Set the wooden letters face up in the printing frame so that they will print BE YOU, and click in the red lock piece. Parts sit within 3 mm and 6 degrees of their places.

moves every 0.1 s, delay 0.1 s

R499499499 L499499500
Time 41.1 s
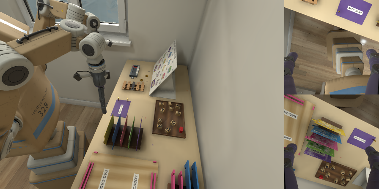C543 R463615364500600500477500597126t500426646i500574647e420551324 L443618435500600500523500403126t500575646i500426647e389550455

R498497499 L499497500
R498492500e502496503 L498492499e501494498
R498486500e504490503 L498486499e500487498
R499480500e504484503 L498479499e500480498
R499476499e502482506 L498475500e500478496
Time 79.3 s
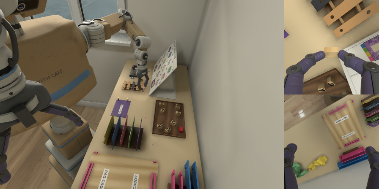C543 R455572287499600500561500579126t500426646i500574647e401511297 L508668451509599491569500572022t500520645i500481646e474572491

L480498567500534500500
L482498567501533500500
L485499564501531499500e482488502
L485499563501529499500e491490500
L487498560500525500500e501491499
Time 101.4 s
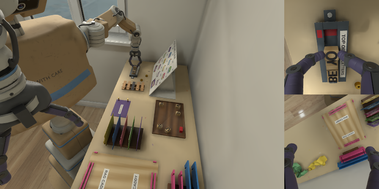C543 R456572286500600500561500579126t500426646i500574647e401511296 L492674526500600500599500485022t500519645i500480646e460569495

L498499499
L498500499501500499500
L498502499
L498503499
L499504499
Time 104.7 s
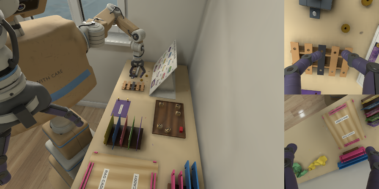C543 R456572286500600500561500579126t500426646i500574647e401512297 L498668479500600502600500505036t500526646i500474646e459567495

L514498432499487500500e557511478
L515498433499487500500
L517498433499487500500
L518499434499488500500
L520499436499488500500
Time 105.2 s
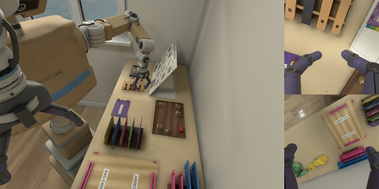C543 R456572286500600500561500579126t500426646i500574647e401512297 L508668442500600501596500528036t500526646i500474646e488572483

L522498436499488500500
L524498437500488500500
L525498438500489500500e533501438
L526498439499490500500e525499441
L527498442499491499500
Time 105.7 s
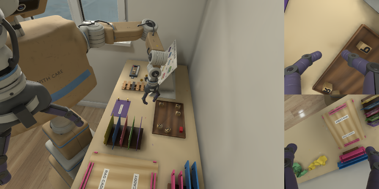C543 R456572286500600500561500579126t500426646i500574647e401512297 L520668413499600501589500545036t500526646i500474646e512575455

L526498446499492499500
L524498451499493499500
L522498456499494499500
L520498460500495499500
L518499465500496499500
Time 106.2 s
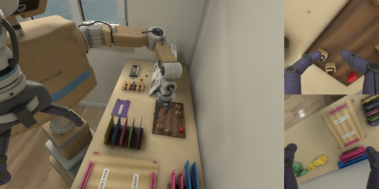C543 R456572286500600500561500579126t500426646i500574647e401511297 L536668384499600500581501559036t500526646i500474646e519575429

L515500470500497499500
L511504479500498499500
L506508487500498499500
L502507495
hold
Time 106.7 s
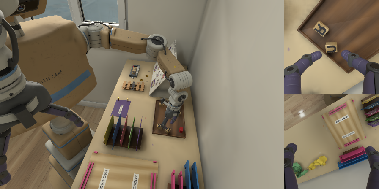C543 R456572286500600500561500579126t500426646i500574647e401511297 L544670370499600501578500563036t500526646i500474646e518578411

hold
hold
L498506501
L497514502
L497517502
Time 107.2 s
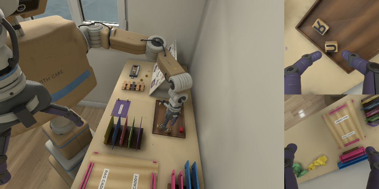C543 R456572286500600500561500579126t500426646i500574647e401511297 L544672370500600500578500563036t500526646i500474646e518579410

L498513501
L498507501
hold
hold
L498498500t500496500i500504500
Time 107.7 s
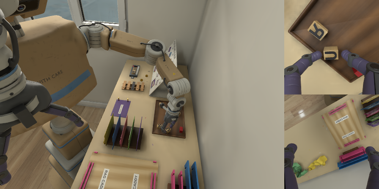C543 R456572286500600500561500579126t500426646i500574647e401511297 L544678370500600500578500563036t500526646i500474646e517582409

hold
Lt500496500i500504500
Lt500496500i500504500
Lt500496500i500504500
Lt500496500i500504500
Lt500498499i500504499
Lt500493497i500512496
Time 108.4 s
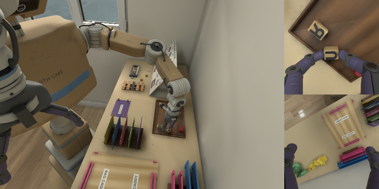C543 R456572286500600500561500579126t500426646i500574647e401511297 L544678370500600500578500563025t500520646i500479647e517582409

Lt500489496i500519493
Lt500488496
L498496500t500487496i500519493
L498484501
L495471504499499500500
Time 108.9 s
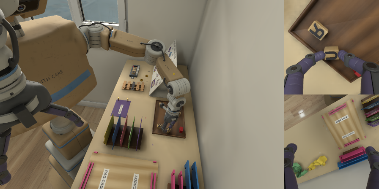C543 R456572286500600500561500579126t500426646i500574647e401511297 L544678370500600500578500563022t500519646i500480646e517582409

L485471518499494500500e508483529
L473479534500489500500e507487544
L464489547501484500500
L462495552500481500500
L463499556500478501500
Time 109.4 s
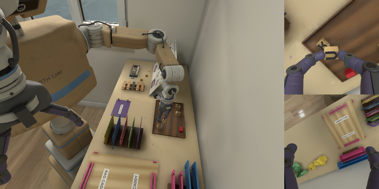C543 R456572287500600500561500579126t500426646i500574647e401511297 L534668382501600500568500573022t500519646i500480646e519576428

L464499559500476501500
L469499561500474501500
L473499564501472501500
L479499564501471501500
L483499566500470501500
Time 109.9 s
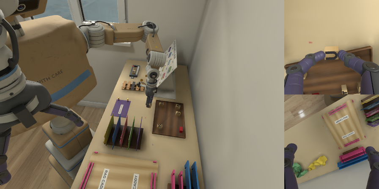C543 R456572286499600500561500579126t500426646i500574647e401511297 L517667412501600500531500595022t500519646i500480646e510576459

L488499567500469501500
L492498567500469501500
L496498567501469500500e454488539
L498499566501468500500e455492533
L498499567501468500500
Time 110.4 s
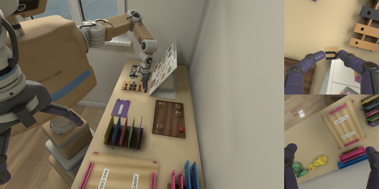C543 R455572287500600500561500579126t500426646i500574647e401512297 L511667442500600499482501598022t500519646i500480646e486570485

L498498566500469500500
L497498567500470500500
L495498568501470500500e471496511
L492499566501472500500
L489499565501472499500
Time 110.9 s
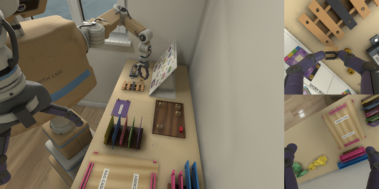C543 R455572286500600500561500579126t500426646i500574647e401512297 L508668481499600500428500570022t500519646i500480646e466567494

L486498563501475499500
L484498559501478500500
L483498556501481500500
L483498551501483500500
L484498545501486499500
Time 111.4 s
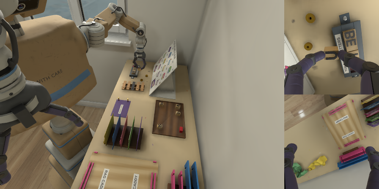C543 R455572286500600500561500579126t500426646i500574647e401512296 L500668512500600500406500533022t500519646i500480646e459566495

L485499540501489500500
L486504533501492500500
L489509524501495500500
L492512512500497500500
L497513502
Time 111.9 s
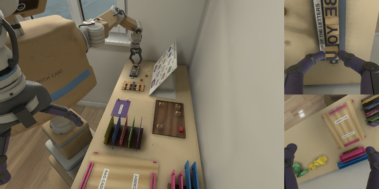C543 R456572286500600500561500579126t500426646i500574647e401512296 L493670531500600500401500516022t500519646i500480646e461570495

L498508498
L499502498
hold
hold
hold
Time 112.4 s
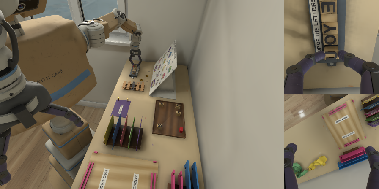C543 R455572286500600500561500579126t500426646i500574647e401512296 L492674532500600500401500515022t500519646i500480646e462573495

hold
L498499498
L498500496
L498501497
L499503498
L499504498
L499504498
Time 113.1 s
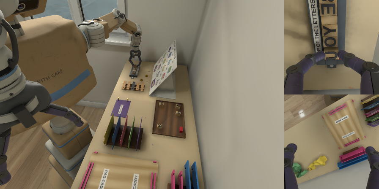C543 R455572286500600500561500579126t500426646i500574647e401512296 L492675531499600500401499515022t500519646i500480646e462573495

L498503498
L498501498
L498500498
hold
hold
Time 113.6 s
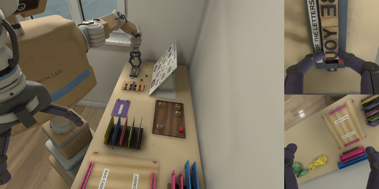C543 R455572286500600500561500579126t500426646i500574647e401512296 L492677530500600500401500515022t500519646i500480646e462575495

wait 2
Lt500490496i500515495
Lt500496499i500506499
Lt500501500i500499500
Lt500503500i500497500
Lt500505500i500496500
Lt500506500i500495500
L499498499
Li500498500
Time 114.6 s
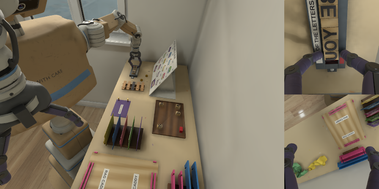C543 R455572286500600500561500579126t500426646i500574647e401512296 L492677530499600500401499515034t500526646i500475647e462575495

L498496499
L498485498
L499472494500501500500
L503471476500504500500
L508478456500507500500e483484503
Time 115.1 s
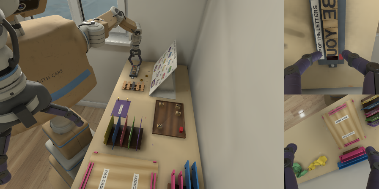C543 R456572287500600500561500579126t500426646i500574647e401512296 L492670528499600500401499516037t500527646i500474647e460570495

L511487441500511500500e484493503
L511492434499513500500e493497501
L510494430499515500500
L508495430499516500500
L506494429499517500500
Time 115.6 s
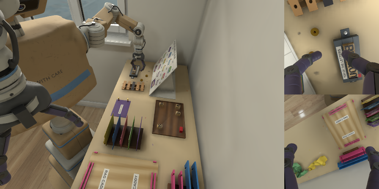C543 R456572286499600500561500579126t500426646i500574647e401512297 L499665497500600501407499536037t500527646i500474647e454565496

L504494429499518500500
L502494430499519500500
L502495429499520500500e539509489
L502495429499521501500e547513483
L503494430499521500500
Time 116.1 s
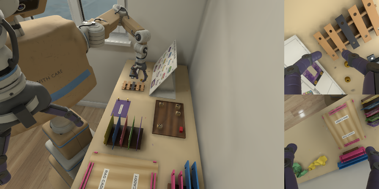C543 R455572286500600500561500579126t500426646i500574647e401512297 L503663461500600501424500565037t500527646i500474647e467567494

L505494430499521500500
L507494432499521500500
L511494432499521501500
L516494432500521500500
L522494435500520500500e545501440
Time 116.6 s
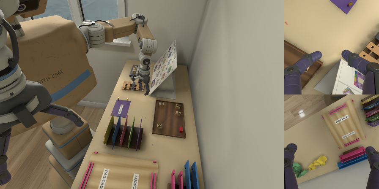C543 R456572286500600500561500579126t500426646i500574647e401512297 L509661429500600500450500587037t500527646i500474647e497572476

L527494436499521500500e538492437
L534493440499520500500e530482439
L539494444499519500500e521479440
L545493449499518499500
L547493455500516499500
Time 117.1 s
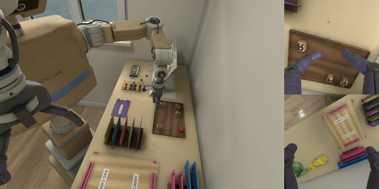C543 R456572286500600500561500579126t500426646i500574647e401511297 L526659398499600500483500599037t500527646i500474647e516568445

L545493460500514499500
L542494465499512499500
L540495470499510499500
L536496474500508499500
L531496478500507499500
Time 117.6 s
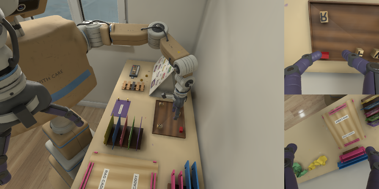C543 R456572286500600500561500579126t500426646i500574647e401511297 L552656378499600500509500600037t500527646i500474647e519566418

L526497482500505499500e482512443
L518501488500503499500e483517452
L510504493499503498500e487521468
L503504498e493515487
Le497507495
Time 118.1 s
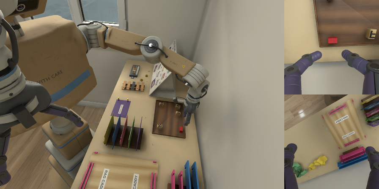C543 R456572286500600500561500579126t500426646i500574647e401511297 L563657371500600499517501599037t500527646i500474647e513572394

hold
hold
hold
hold
R497502500 L496500501
R497508500e502509501 L496507501e499510497
